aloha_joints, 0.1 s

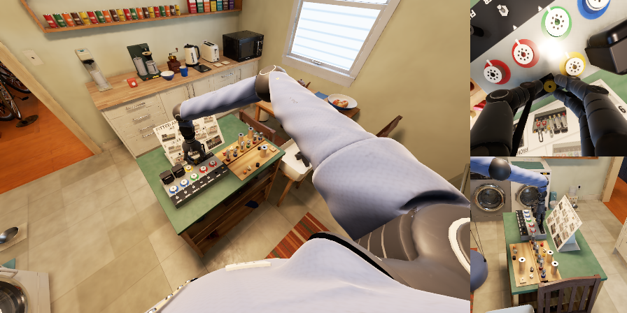R joints 87 11 -113 78 -65 2 78, 837 38 929, -1 1 -100, 19 98 0, 20, tips 0 -22 176, 15 20 178, -15 20 178. Torso joints 902. Base. Head -17 49. Camera 150 -11 1718, 62 -20 -76, -29 -96 1
[1.524, 0.200, -1.981, 1.354, -1.136, 0.041, 1.367, 0.13, 0.000, -0.022, 0.176, 0.015, 0.020, 0.178, -0.015, 0.020, 0.178, 0.902, 0.000, 0.000, 0.000, -0.294, 0.847]

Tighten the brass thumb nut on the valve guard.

[1.524, 0.200, -1.981, 1.354, -1.136, 0.041, 1.368, 0.08, 0.000, -0.018, 0.177, 0.015, 0.015, 0.178, -0.015, 0.016, 0.179, 0.902, 0.000, 0.000, 0.000, -0.294, 0.847]
